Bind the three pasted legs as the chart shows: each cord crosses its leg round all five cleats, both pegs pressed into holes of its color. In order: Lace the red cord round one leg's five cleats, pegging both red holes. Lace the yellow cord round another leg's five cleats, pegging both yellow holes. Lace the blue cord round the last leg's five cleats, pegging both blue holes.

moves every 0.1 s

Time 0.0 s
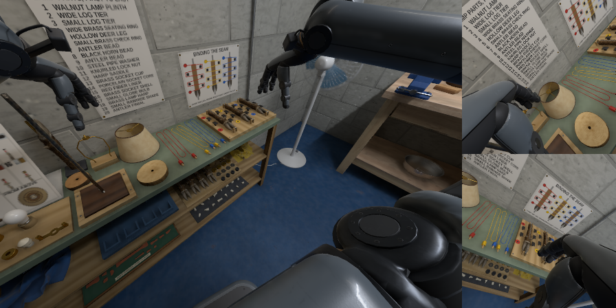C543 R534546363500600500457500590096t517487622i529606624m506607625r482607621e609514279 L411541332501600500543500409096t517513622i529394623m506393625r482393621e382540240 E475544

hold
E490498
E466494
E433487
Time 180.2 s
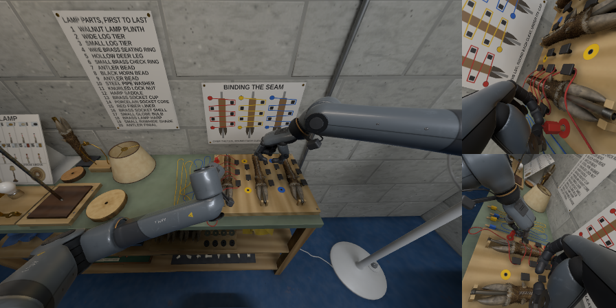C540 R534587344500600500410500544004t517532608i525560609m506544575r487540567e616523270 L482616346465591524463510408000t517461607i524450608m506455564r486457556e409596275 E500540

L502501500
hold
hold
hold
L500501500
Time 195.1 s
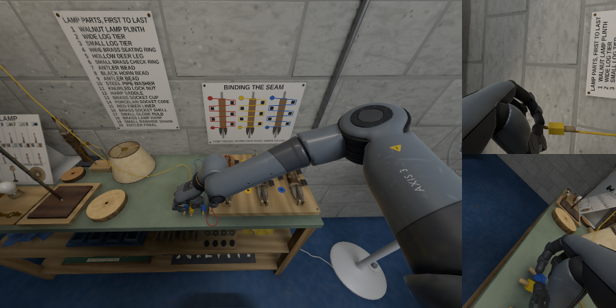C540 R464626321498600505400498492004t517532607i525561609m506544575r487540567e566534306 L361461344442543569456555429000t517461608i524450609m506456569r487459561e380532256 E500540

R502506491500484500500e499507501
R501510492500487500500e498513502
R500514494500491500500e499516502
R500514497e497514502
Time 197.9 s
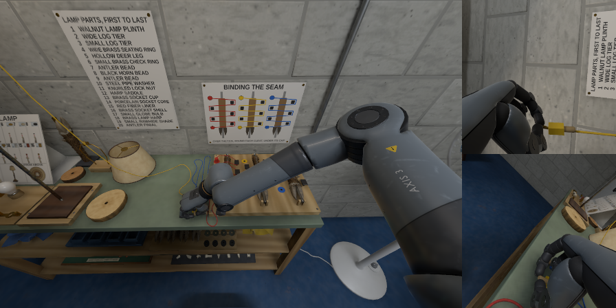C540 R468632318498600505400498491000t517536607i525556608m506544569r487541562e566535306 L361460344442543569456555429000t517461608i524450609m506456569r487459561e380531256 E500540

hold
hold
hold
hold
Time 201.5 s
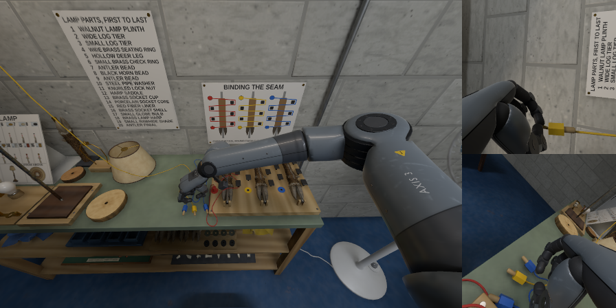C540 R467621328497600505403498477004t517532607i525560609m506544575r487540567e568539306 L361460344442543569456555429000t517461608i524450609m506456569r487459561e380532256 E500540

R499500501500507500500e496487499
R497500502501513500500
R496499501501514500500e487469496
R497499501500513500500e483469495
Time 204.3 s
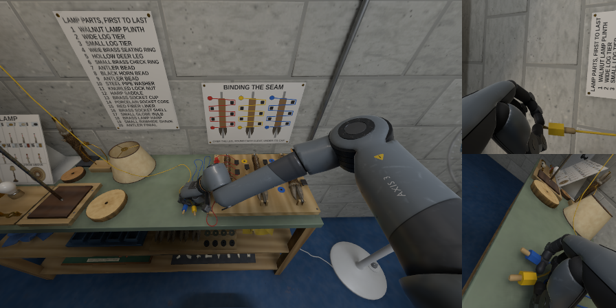C540 R464633329499600505403498525003t517532607i525560608m506544575r487540567e565541307 L361460344442542569456555429000t517461608i524450609m506456569r487459561e380532256 E500540

hold
Rt501500501
hold
Rt501500502i500501502
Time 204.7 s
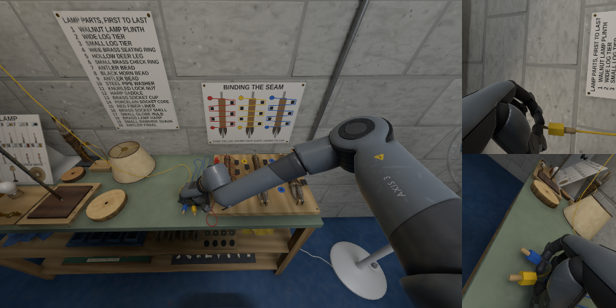C540 R464633329499600505403498525003t517532607i525560608m506544575r487540567e565541307 L361460344442542569456555429000t517461608i524450609m506456569r487459561e380532256 E500540

hold
Ri500502502
L499500501
hold
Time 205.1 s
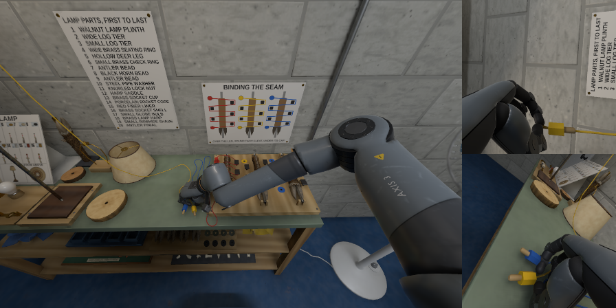C539 R464633329499600505403498525003t517533607i525560609m506544575r487540567e565541307 L361460344441542569456555429000t517461608i524450609m506456569r487459561e380532256 E500540

hold
hold
hold
Rt501499501
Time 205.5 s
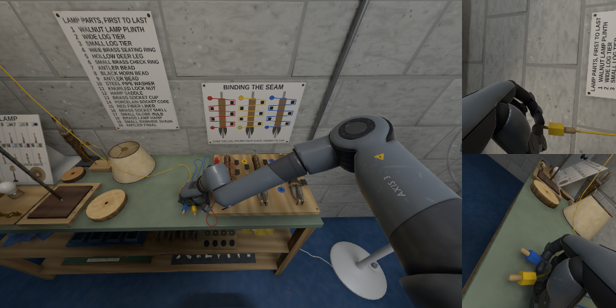C539 R464633329499600505403498525003t517533607i525560609m506544575r487540567e565541307 L361460344442542569456555429000t517461608i524450609m506456569r487459561e380532256 E500540

hold
hold
Rt501498502
hold
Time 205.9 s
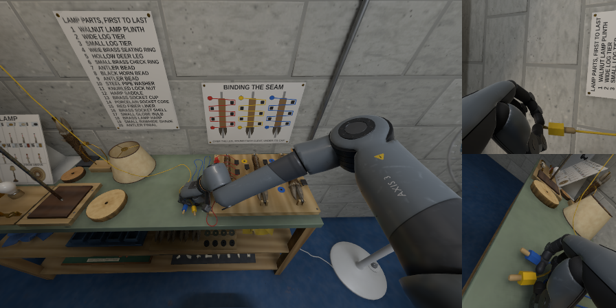C539 R464633329499600505403498525003t517532607i525560609m506544575r487540567e565541307 L361460344442542569456555429000t517461608i524450609m506456569r487459561e380532256 E500540

Rt501500501i500500501
R501505499t500504500i500495500
R501503499
Rt500504500i500495500
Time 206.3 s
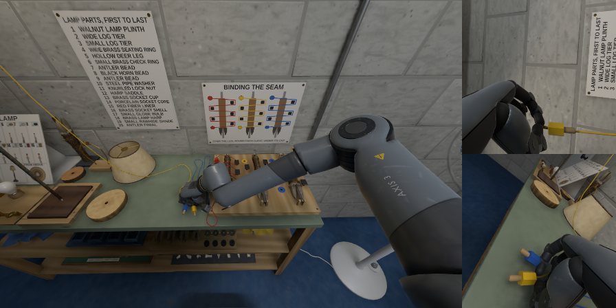C540 R464633329499600505403498525000t517535607i525556609m506544575r487540567e565541307 L361460344442543569456555429000t517461608i524450609m506456569r487459561e380532256 E500540

Rt500503500i500495500 L501500501
Rt500503500i500495500
Rt500503500i500495500
Rt500503501i500495500
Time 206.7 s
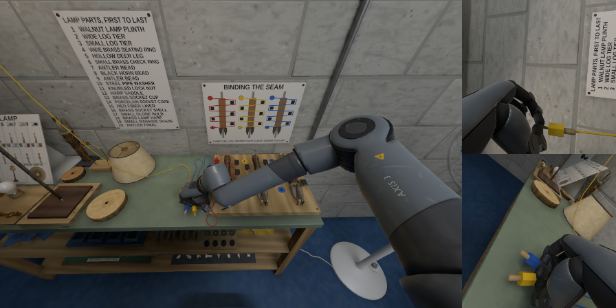C540 R464633329499600505403498525000t517538607i524552609m506544575r487540567e565541307 L361460344442542569456555429000t517461608i524450609m506456569r487459561e380531256 E500540

Rt500504500i500496499
Ri500498499
R502503500t500501499
R502502500t500502498i500497498m500500498r500500498
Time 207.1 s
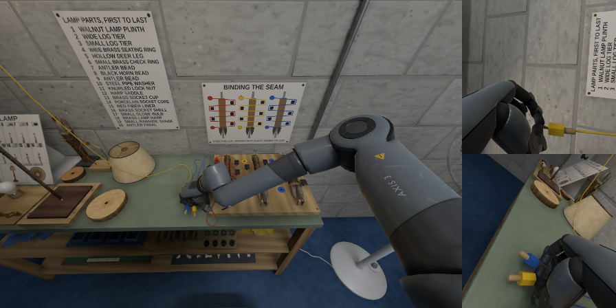C540 R464633329499600505403498525000t517539608i524552609m506544575r487540567e565540307 L361460344442542569456555429000t517461608i524450609m506456569r487459561e380532256 E500540

R501500500m500500497r500500497
R501496500
R501490500m500500497r500500497
R500483500m500500497
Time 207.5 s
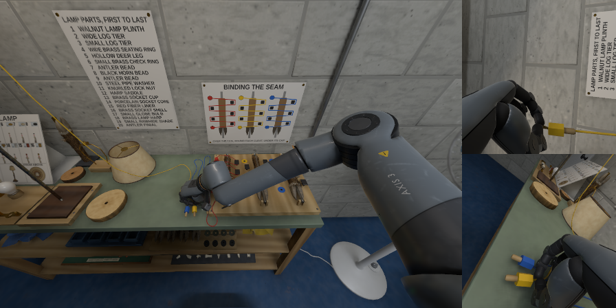C540 R465630329500600505403499525000t517538607i524551609m506544571r487540563e565538307 L361460344442543569456555429000t517461608i524450609m506456569r487459561e380531256 E500540

R500477499r500501498 L499499499
R504470504502502500500e503474495 L496496496501499500500
R510464510504505499500e509471492 L491492491502498501500
R514461514505507498500e512470490 L486487486503497501500
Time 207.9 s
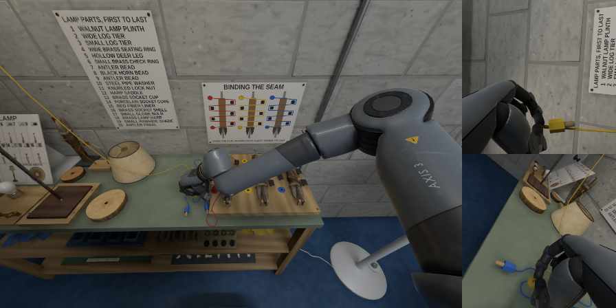C540 R468616332501600509405498530000t517538607i524551609m506544569r487541562e568528304 L358458342440541569457556429000t517461608i524450609m506456569r487459561e380531255 E500540

R516461515506507498500e513472489 L481483481504495501500
R519465519506507498500 L477479476505494502500
R524471524506508498500 L474476472506493502500
R530480530507508498500 L473476469507493502500
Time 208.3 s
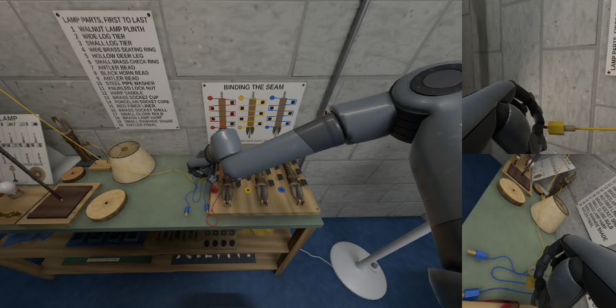C540 R475604340505598517408498539000t517538607i524551609m506544569r487541562e574518300 L349450333434535566461560430000t517461608i524450609m506456569r487459561e380528252 E500540

R534488534507508498500 L474477468506493503500
R536494537507508498500 L475477467506493503500
R536496537506508498500e515501495 L475478465506492502500
R536497537506508498500e513502495 L476480464506492502500
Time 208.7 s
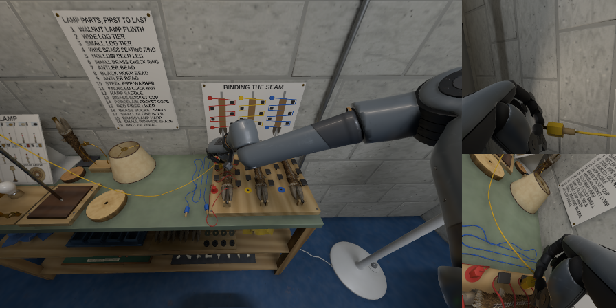C540 R492600358510596527414495551000t517538607i524551609m506544569r487541562e582518297 L336439316425526561467566432000t517461608i524450609m506456569r487459561e380525247 E500540

R536496537507508498500e512504496 L477480464506493502500
R536497536507508498500e512506497 L482484471505494502500
R536497537507508498500e511507498 L488489480503496501500
R534503534506507498500e509511500 L494495491502498500500
